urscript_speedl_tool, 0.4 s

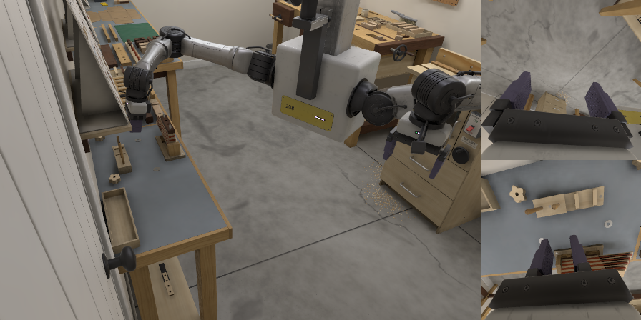R -354 638 1070, -19 98 -9, -41 0 91, 32. L 401 468 654, 0 100 0, -76 0 65, 94. Base. Camera 784, 1 59 81, 100 -2 0

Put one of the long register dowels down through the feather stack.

speedl(in_tool([0.110, 0.002, 0.047, 0.01, 0.54, 0.00]), a=5) # right
rq_move(196) # right
speedl(in_tool([0.000, 0.000, 0.000, 0.00, 0.00, 0.00]), a=5) # left
rq_move(0) # left
set_base([0.000, 0.000, 0.000])
